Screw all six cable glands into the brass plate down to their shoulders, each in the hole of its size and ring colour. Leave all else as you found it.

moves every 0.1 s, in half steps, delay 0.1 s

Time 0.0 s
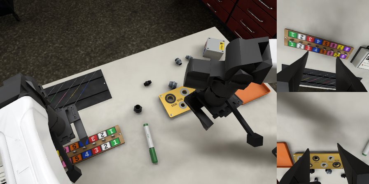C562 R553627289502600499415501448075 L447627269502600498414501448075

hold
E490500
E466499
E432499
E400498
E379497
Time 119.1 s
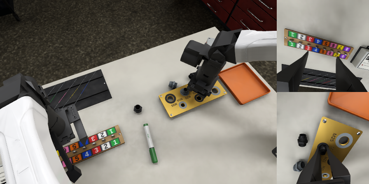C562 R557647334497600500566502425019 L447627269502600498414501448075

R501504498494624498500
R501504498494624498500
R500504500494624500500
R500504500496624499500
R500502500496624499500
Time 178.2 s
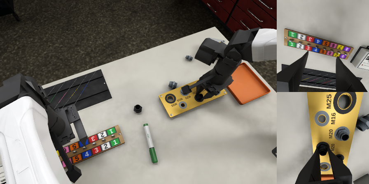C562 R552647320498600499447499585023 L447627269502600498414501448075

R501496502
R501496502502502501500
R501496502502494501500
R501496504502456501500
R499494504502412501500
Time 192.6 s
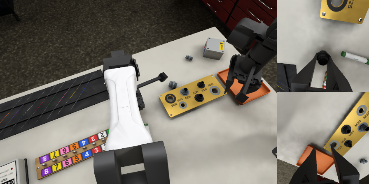C562 R574630314501600500407501537041 L496642311507600499537496407029

L610506531498516501500
L606510530497516503500
L587508523497512503500
L562506517498508501500
L535506507
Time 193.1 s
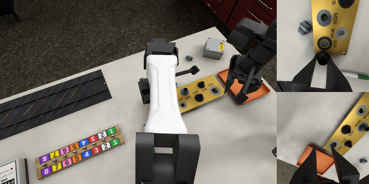C562 R574630314501600500407501537041 L521641319505600498525497403029

L515506504
hold
hold
L499508502499500502500
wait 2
L500508500
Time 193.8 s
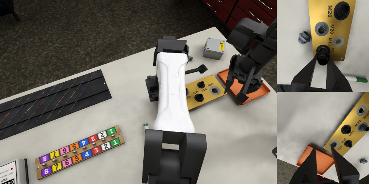C562 R574630314492600500410493544041 L524641320505600498523497403029

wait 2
L496518499496496499500
L495524497495494497500
L499516498497496495500
L498502501501498496500
L497498505
L495502503502498499500
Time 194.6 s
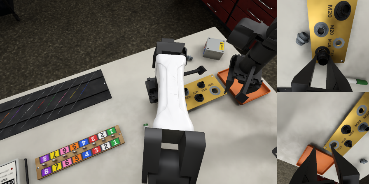C562 R574630314495600500409496541041 L524643320507600497525496403029

L498506501
L498506501
L498500501
L500498500
hold
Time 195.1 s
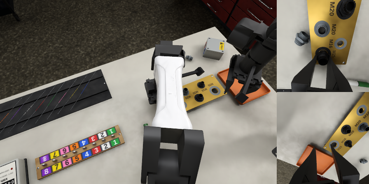C562 R574630314496600500409496541041 L523645320507600497526496403029

hold
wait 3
L500496500500500500522
L502498501500502500500
hold
L499494504502500499500
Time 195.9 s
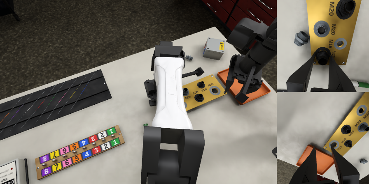C562 R574630314497600500409497540041 L524645319507600497525495403051

L497472505508498500500
L496444507515498500500
L496408507523500498500
R500496500499496502500 L495384505530502498500
R492492500500484500500 L478382490527502499500
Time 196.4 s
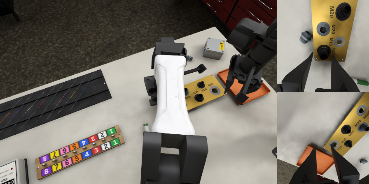C562 R574630314497600500408498540041 L523635321508599507525504403051

R484488500500470500500 L458396472522504502500
R470488504500450500500 L439424450514506504500
R462494504500434500510 L427446433507506504500
R456498503500426500500 L426464420503506505500
R456500503500422500500 L428470412502506507500
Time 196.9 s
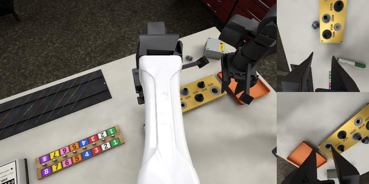C562 R568628315498600499400498504050 L511617311506598519521517404051

R456500503502422501500 L436476408502508507500
R458502503502422501500 L441482403503508505500
R460502504500424500500 L446492399503506505500
R460504504501424498500 L454500394500506506500
R458504503501422498500 L461510390498508506500
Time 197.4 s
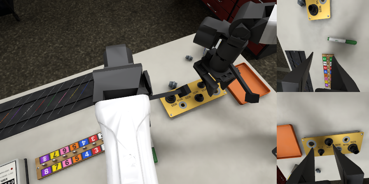C562 R558628316498600499418498442051 L496613288502598519515519403051

R458504503500422500500 L468522396497508503500
R458504503500422500500 L475552415485506496500
R460506504500424500500 L484576442473504491500
R458506501501424498500 L492578469470502488500
R458508501501422498500 L498562485476500489500
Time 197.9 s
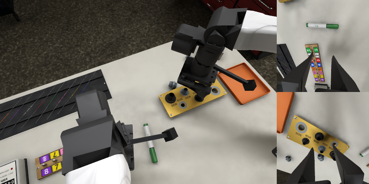C562 R549628317497600499464498407051 L489622269503599510511510401051

R458508501502422501500 L499534496488500493500
R458510503502422501500 L501518496
R458510503500424500500
R458512503501424498500
R458514503502422499500
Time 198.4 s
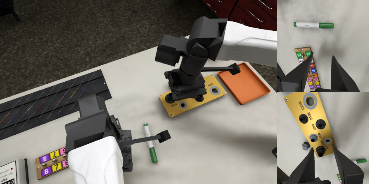C562 R539629318497600499528500404051 L489629267507600500511499401051

R458516503502422501500
R456518503502422501500
R451526504502422501500
R456550503502426501500
R465572501501436498500
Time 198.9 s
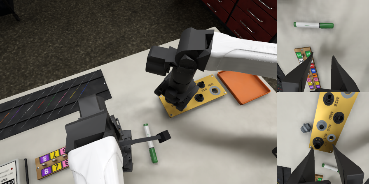C562 R529632319498600499581501441051 L489629267507600500511499401051

R482580499499458496500
R492566498499480498500
R501542496
hold
hold
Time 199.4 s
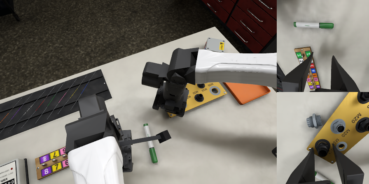C562 R525646319498600498595501468051 L489629267507600500511499401051

hold
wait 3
R499496502502500501460
R497490503501502502460
R497490503501500502460
R500492500502508501470
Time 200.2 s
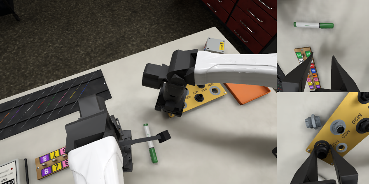C562 R525646320498600499595502468029 L489629267507600500511499401051

R501500502500546500500
R504506509501592498500
R503508505499616498500
R503506503498622499500
R501498504498624506500
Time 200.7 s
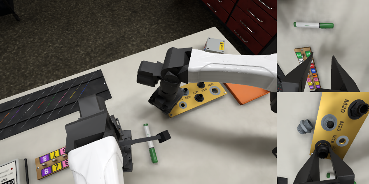C562 R525646320497600499561501421029 L489629267507600500511499401051

R496488507499624512500
R497490503497626512500
R498494501494624507500
R500500500489624501500
R500506500488620497500
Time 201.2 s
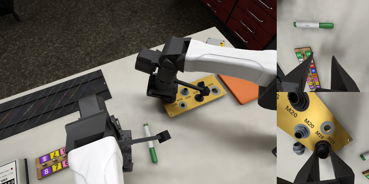C562 R525646320492600502462499408029 L489629267508600500511499401051

R502506501488622493500
R501504502486626492500
R499498502488626497500
R499492504492624500500
R499492504495622503500
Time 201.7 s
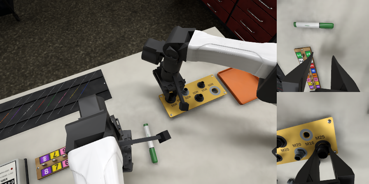C562 R525646320497600500403497475029 L489629267508600500511499401051

R499492504495624503500
R498492499497622503500
R497494497497614503500
R499494502498576501500
R501494504500532500518
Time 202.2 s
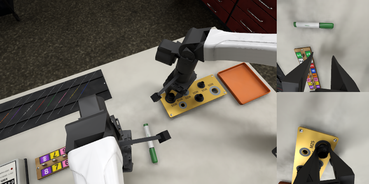C562 R524646319497600500433498575029 L489629267508600500511499401051

hold
hold
hold
R501492502500494500500
R501492502502454501500
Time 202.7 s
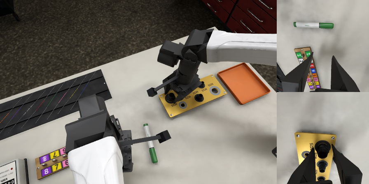C562 R524646320498600499438499579047 L489629267508600500511499401051

R499492502502410501500
R498502501502384501500
R501510498502378499500
R505512497502378499500
R502510499504378501500
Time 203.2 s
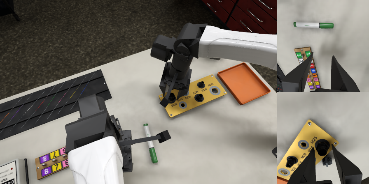C562 R524644319497600500400497509047 L489629267508600500511499401051

R499510498507374504500
R494508498511374507500
R496504499513378506500
R497500503514380504500
R501502502511378497500
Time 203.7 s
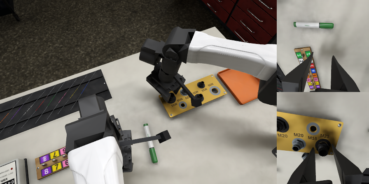C562 R524645319491600502443497418047 L489629267508600500511499401051

R507504498508376492500
R503506497505378489500
R501506498503378488500
R499498498502380492500
R499492498503380497500
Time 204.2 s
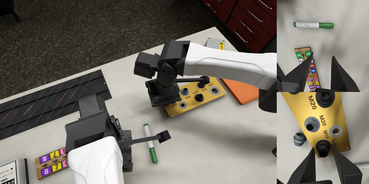C562 R524646320496600500543502410047 L489629267508600500511499401051

R499486496504378501500
R497482497505374503500
R498484501505376505500
R498486506503386505500
R499490502503426503500
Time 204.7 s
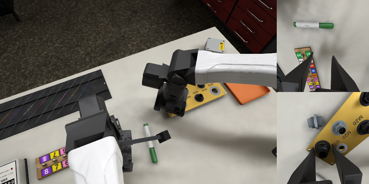C562 R525645320497600500600502491047 L489629267508600500511499401051

hold
hold
hold
R501494502500500500460
R501496498500500500460
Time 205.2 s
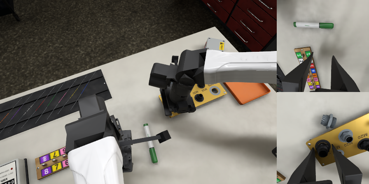C562 R525645320497600500599503514047 L489629267508600500511499401051

R498496499500500500460
R499496502500508500500
R499502498498546499500
R499506498496590499500
R501506502497618497500
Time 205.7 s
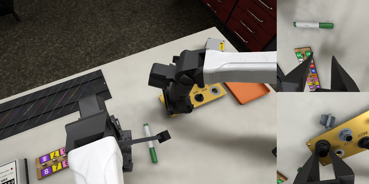C562 R524646319498600499600502495029 L489629267508600500511499401051

R505508505497626497500
R504508501496626499500
R502506501496624501500
R501500502497624505500
R499492502497626510500
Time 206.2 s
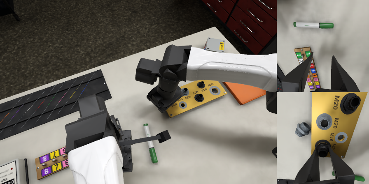C562 R525646320496600499556501417029 L489629267508600500511499401051

R498490501495626511500
R498492501492626508500
R500494500491622502500
R504498499488624497500
R502502499485626494500
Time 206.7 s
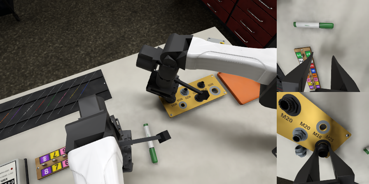C562 R525646320492600503456499410029 L489629267508600500511499401051

R502504501486624492500
R499498502486624496500
R499492502490624499500
R499492504493624502500
R499492504495626503500
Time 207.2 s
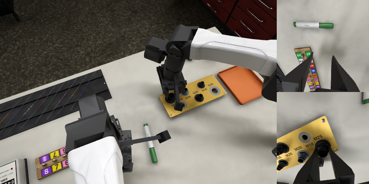C562 R525645320497600500400497504029 L489629267508600500511499401051

R498494499495626503500
R497494495495616503500
R498496499498576501500
R501498504500534500518
R501498502500508500500
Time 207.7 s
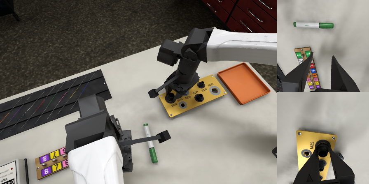C562 R524645320498600500437499578030 L489629267508600500511499401051

hold
hold
R500498500499494502500
R501498502500456500500
R501500502502412501500
